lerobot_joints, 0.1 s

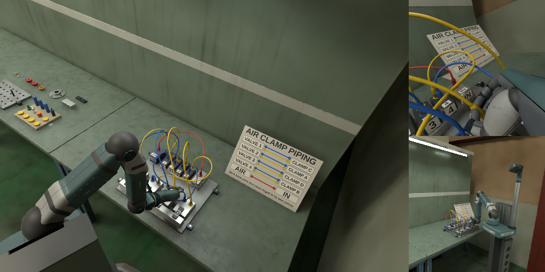R joints 89 51 133 -71 66, 103 -511 93, 56 -62 -55, -72 -69 5, 0, tips 17 35 106, 19 56 109, 6 45 62. Torso joints 700. Base. Camera -505 -118 1156, 54 -48 -70, -59 -80 9
{"j1.pos": 89.3, "j2.pos": 51.4, "j3.pos": 133.0, "j4.pos": -70.5, "j5.pos": 65.9, "grip.pos": 0, "thumb_x.pos": 17.0, "thumb_y.pos": 35.3, "thumb_z.pos": 106.5, "index_x.pos": 18.8, "index_y.pos": 55.9, "index_z.pos": 109.0, "middle_x.pos": 6.4, "middle_y.pos": 45.3, "middle_z.pos": 62.5, "t1.pos": 700.1, "forward.pos": 0.0, "left.pos": 0.0, "turn_left.pos": 0.0}

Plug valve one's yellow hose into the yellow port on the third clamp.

{"j1.pos": 89.4, "j2.pos": 56.7, "j3.pos": 131.7, "j4.pos": -80.0, "j5.pos": 72.5, "grip.pos": 0, "thumb_x.pos": 20.6, "thumb_y.pos": 57.3, "thumb_z.pos": 92.6, "index_x.pos": 23.5, "index_y.pos": 35.1, "index_z.pos": 93.5, "middle_x.pos": 6.4, "middle_y.pos": 45.3, "middle_z.pos": 62.6, "t1.pos": 700.0, "forward.pos": 0.0, "left.pos": 0.0, "turn_left.pos": 0.0}
